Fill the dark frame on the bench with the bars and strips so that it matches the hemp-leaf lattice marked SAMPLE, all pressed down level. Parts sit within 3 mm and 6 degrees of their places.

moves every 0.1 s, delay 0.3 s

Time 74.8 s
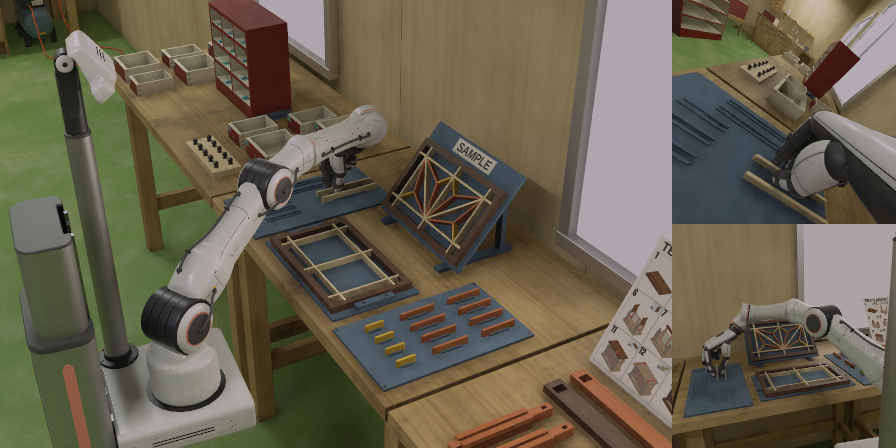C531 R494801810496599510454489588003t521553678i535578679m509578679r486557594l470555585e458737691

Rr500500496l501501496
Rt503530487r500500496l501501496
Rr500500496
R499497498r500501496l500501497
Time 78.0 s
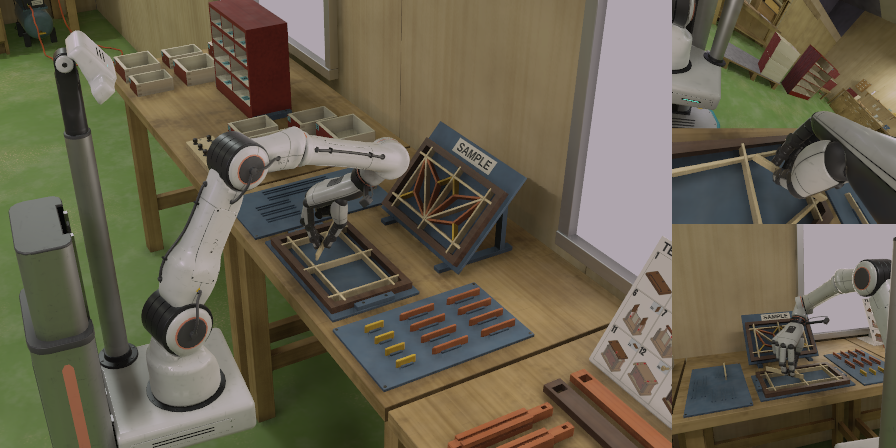C531 R487794725491599508405490530000t521556676i534577679m509578678r485561579l469559572e448704655

R499504498500502499500
R499509498500503498500
R499508498
R499505498502501499500
R498502498
R497500496500500500500
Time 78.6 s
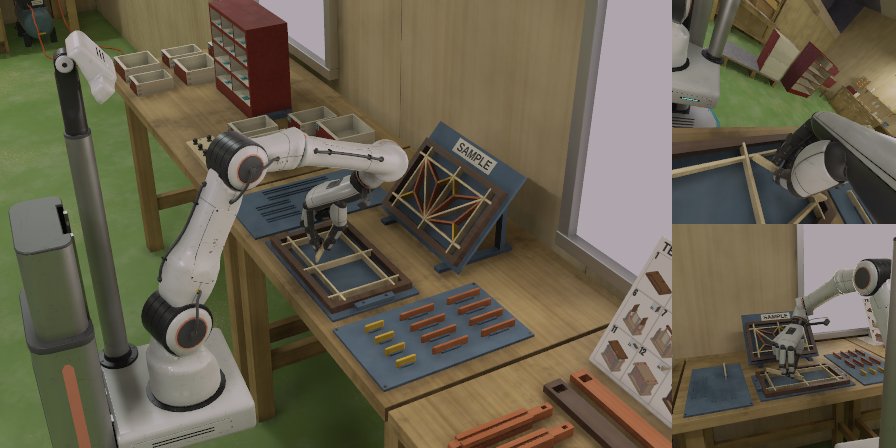C531 R488796725493599508406491532000t521556676i534577679m509578678r485561579l469559572e448704654

R497500496
R498500496498500501500
R499499498497500501500
R500500499497500501500
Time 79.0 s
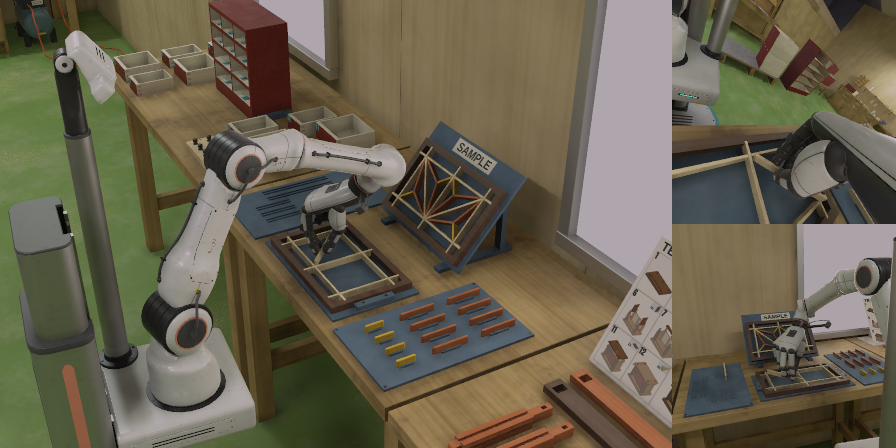C531 R487798725494599509406491533000t521556676i534577679m509578678r485561579l469559572e447703654

R501500499497500501500
R502500498
R501500499499500500500
R499501499499500500500
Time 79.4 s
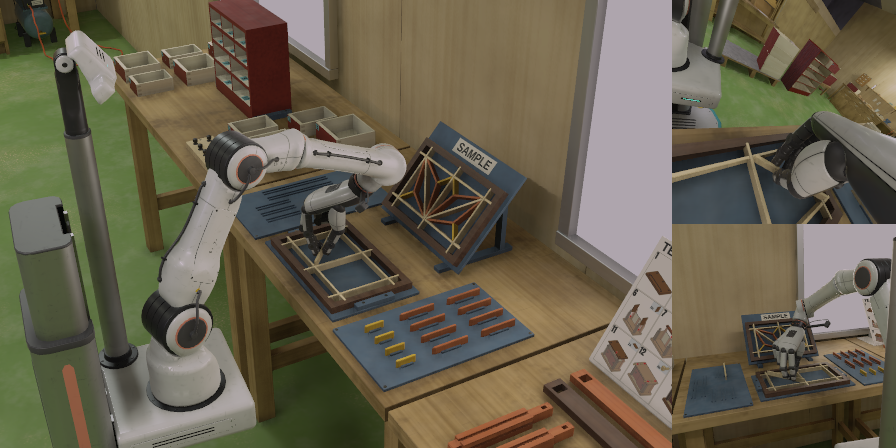C531 R487798724493600506406491533000t521556676i534576678m509578678r485561579l469559572e448704655

R499503500
R500505500
R500505499501500500500
R500505499
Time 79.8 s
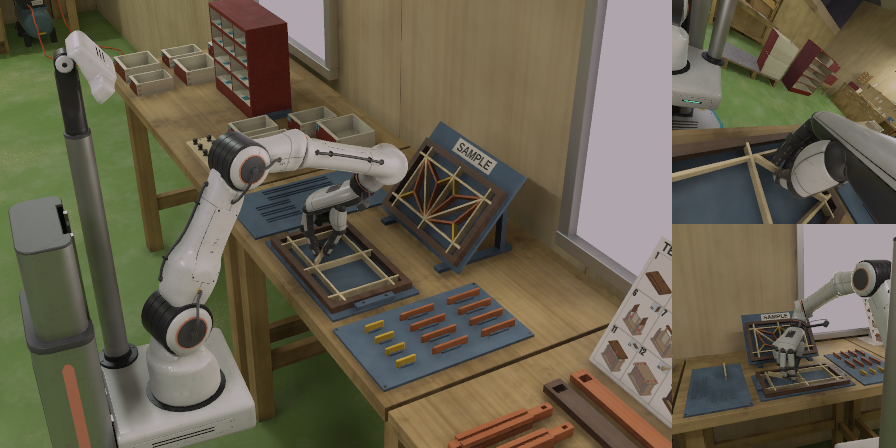C531 R487799724492600503406491534000t521556676i534576679m509578677r485561579l469559572e449705656

hold
R499500499
hold
hold
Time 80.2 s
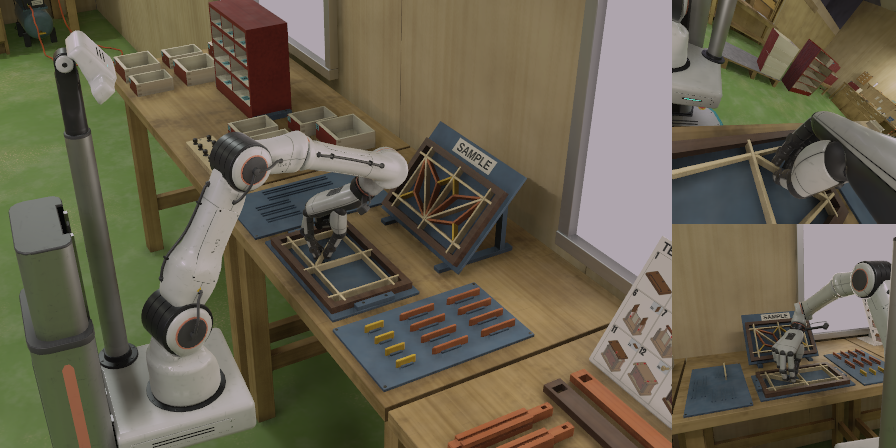C531 R487801724492600503406491534000t521556677i534576679m509578677r485561579l469559572e450705656

Rt504523491i497487495m499489495
R500498499t501508498i499496499m500496499
R500497499t500499500i500501500m500501500
Rt500499500i500501500
R499498499t500499499i500502499m500502499
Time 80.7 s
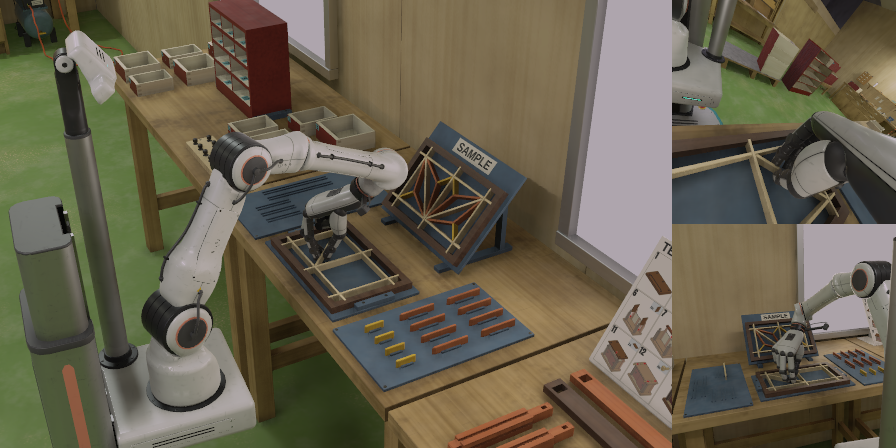C531 R487802724492600503406491534000t521556677i534576679m509578678r485561579l469559572e450705656

R499497499t500499500i500502500m500502500
R499496499t500496500i500507500m500505500r500499502l500499502
R500495499t500496500i499505500r500500505
R500489499t500498500m500501500r500499506l501497507
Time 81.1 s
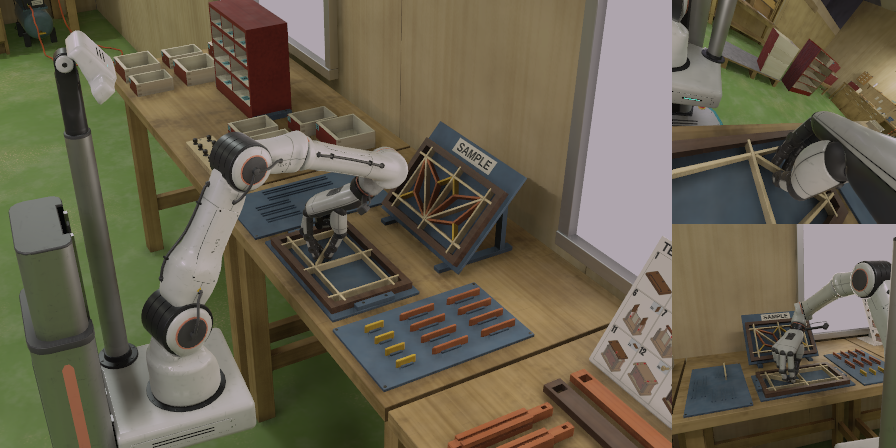C531 R487801724492600503406491534004t521553677i535578679m509580678r485561579l469559572e450705656

R500483502i499500500r501495506l501499504
R501481515500504500500m500499500r500496506l501498507
R504483531500509500500r500501505l501499506
R506488547500514500500r500501505
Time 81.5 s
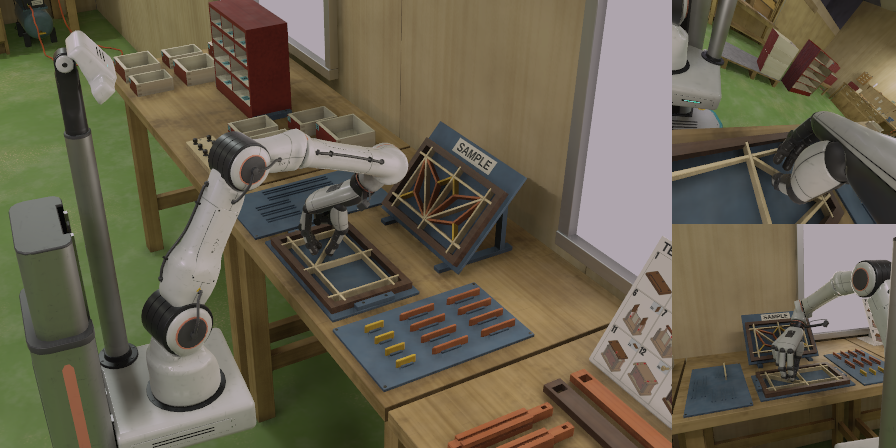C531 R487798725492600503406491534013t521550677i534584678m509583678r486560585l469557577e449705656

R508492558501517500500r500500503
R508495562502518500500r500499502l501500501
R508497564502518499500
R508498564503518499500r500500501
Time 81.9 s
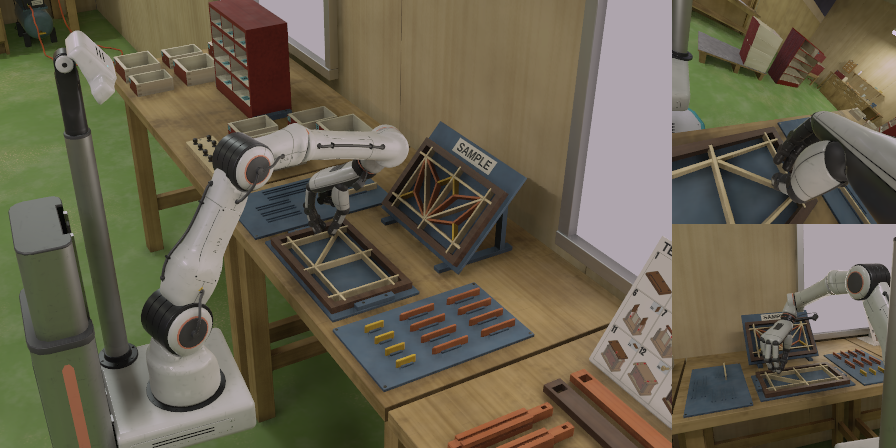C531 R489791741492600503413491548012t521550677i533584678m509583678r486558592l470556584e451707660

R508499563503519499500
R508500564504519498500
R508501563504518498500
R507502553504515498500
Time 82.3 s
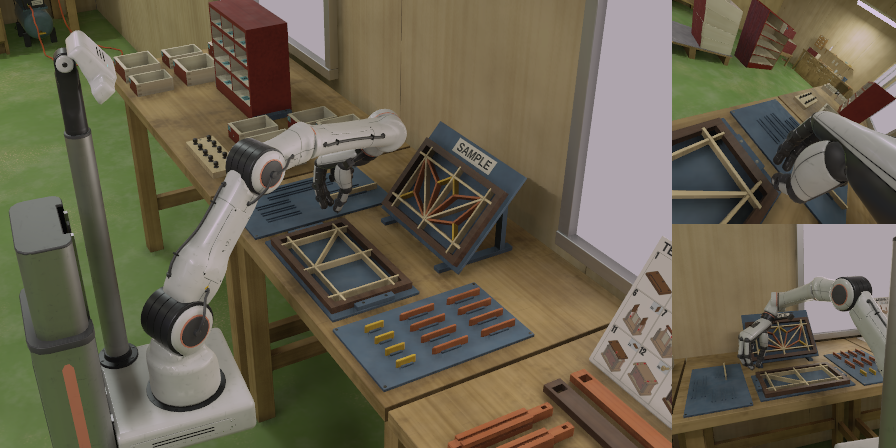C531 R493790769492600505428491569012t521550677i533584678m509583678r486557593l470556584e455716671

R506503542504512499500
R503504529503509499500
R503505518503506498500
R501504510
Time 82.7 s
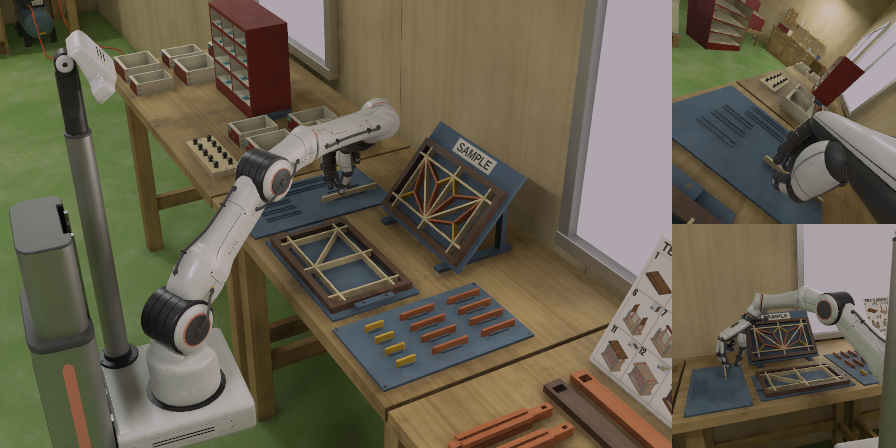C531 R497791794494600507447491584012t521550677i533584678m509583678r486557594l470556584e458727682

R501503504502502499500
hold
hold
R499499499
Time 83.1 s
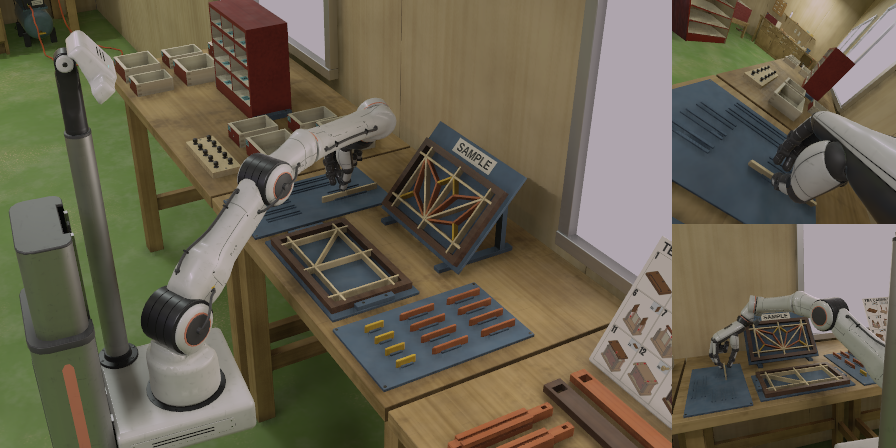C531 R498793801495599509453490588012t521550677i533584678m509583678r486557594l470556584e459732686

hold
hold
hold
R500504499
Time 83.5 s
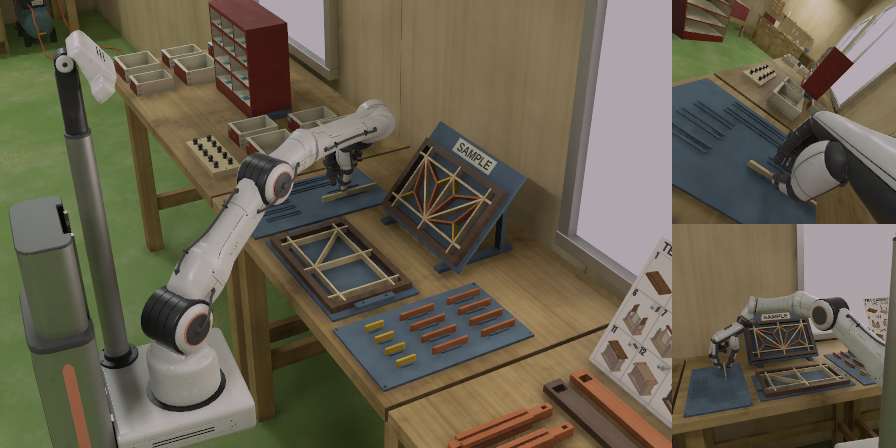C531 R498794802496599510454489588012t521550677i533584678m509583678r486557594l470556584e458731686

R500510499
R500513498
R499511498
R499508499
R500505499
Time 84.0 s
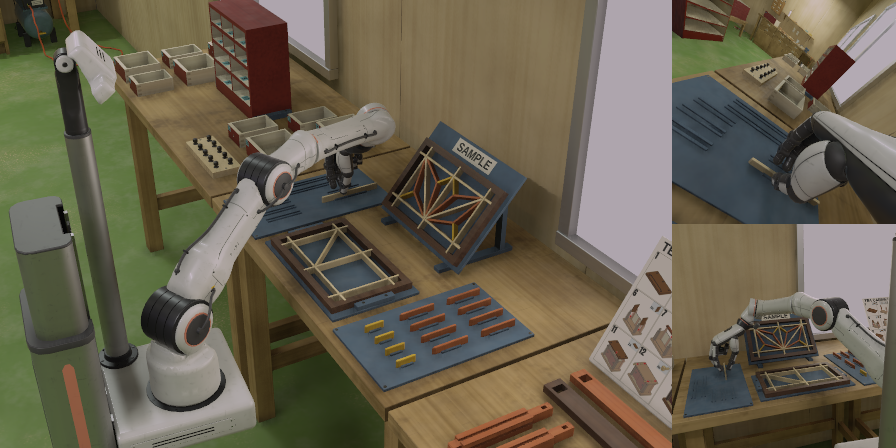C531 R498797802496599510454489588012t521550677i533584678m509583678r486557594l470556584e458732686

R500503499
hold
R499499499
hold
